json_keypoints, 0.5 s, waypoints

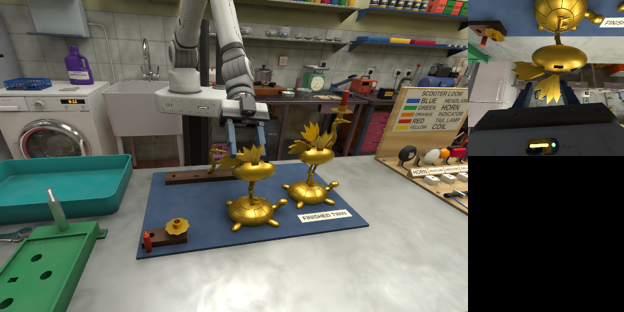R 688 334 201, 75 20 -63, -33 94 -10, 54. Camera 1118 340 408, -89 -7 -45, -11 99 5
{"arm": {"points": [598.2, 310.6, 276.6, 700.6, 299.5, 204.7, 675.9, 369.2, 197.2]}}

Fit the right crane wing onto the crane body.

{"arm": {"points": [598.0, 310.5, 276.9, 704.6, 288.3, 206.5, 672.0, 380.6, 196.7]}}
